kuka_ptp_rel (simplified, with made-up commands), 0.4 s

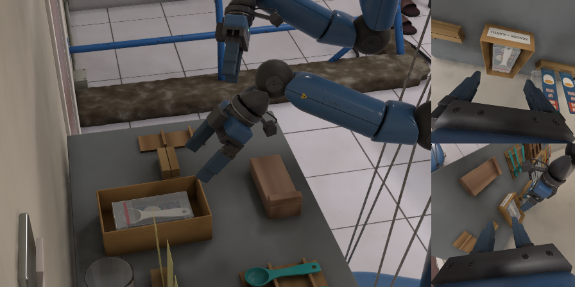R joints 23 -3 122 51 -104 26, 452 -188 215, 37 67 -65, 32 57 76, 38. L joints -28 8 101 -17 -70 24, 585 21 158, 67 -4 -74, 6 100 0, 94. Torso joints 831. Base. Camera 875 1126 1025, -23 -78 -59, -96 29 -1

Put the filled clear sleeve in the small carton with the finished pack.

R: PTP_REL {A1 0.03, A2 -0.14, A3 0.22, A4 0.03, A5 -0.04, A6 0.01}
L: PTP_REL {A1 -0.08, A2 -0.11, A3 0.20, A4 -0.06, A5 -0.06, A6 0.06}
